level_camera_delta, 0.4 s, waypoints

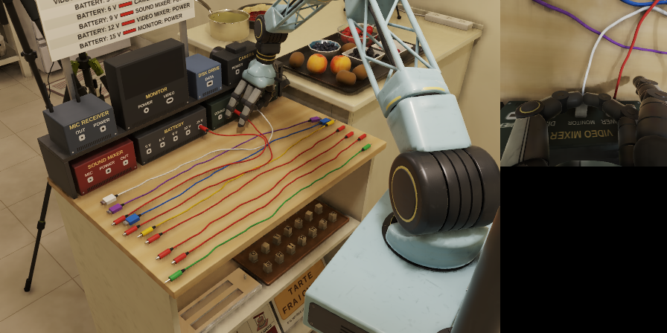R 14 794 1421, -16 99 2, -68 -10 -72, 0, tips 0 -13 159, 30 95 176, 0 7 161, -30 95 176. Camera 832, 0 59 81, 100 0 0

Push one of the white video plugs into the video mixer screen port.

R492496507502499501501t500517489i500499501m500474481r500498500
